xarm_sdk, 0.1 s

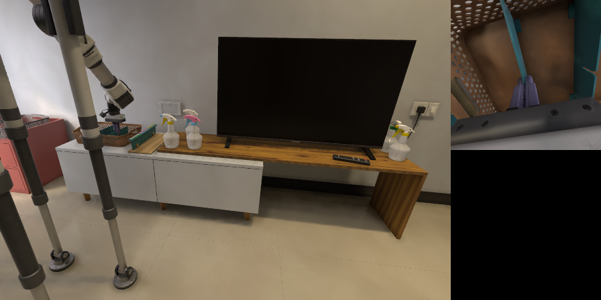R 713 247 458, 0 0 -100, -8 100 0, 2. Base. Camera -436 -726 905, 90 21 -38, 23 -97 3
arm.set_servo_cartesian([713.4, 246.5, 458.5, 179.8, -0.1, -175.6])
arm.set_gripper_position(18)
base.move(0.0, 0.0, 0.0)

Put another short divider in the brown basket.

arm.set_servo_cartesian([713.3, 246.5, 456.0, 179.7, 0.0, -175.6])
arm.set_gripper_position(172)
